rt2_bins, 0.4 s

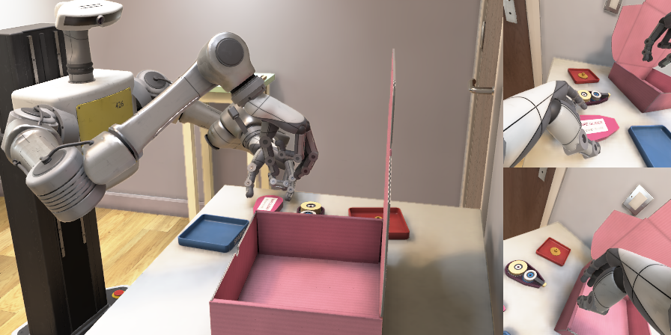R 712 -220 168, 0 -2 -100, 97 22 0, 26, tips 15 30 134, 26 72 136, 7 72 135, -11 43 72. L 597 -48 35, 12 -73 -67, -98 -20 4, 48, tips 11 -7 134, 16 -94 135, 7 -47 80, -11 -43 71. Base. Camera 1103 -1160 551, -41 84 -35, 90 43 -3

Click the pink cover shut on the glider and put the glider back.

0 130 146 111 130 129 128 229 129 134 128 128 120 129 128 122 128 128 128 128 129 128 114 127 128 129 155 128 126 128 128 134 128 128 128 128 128 128 128 128 128 128
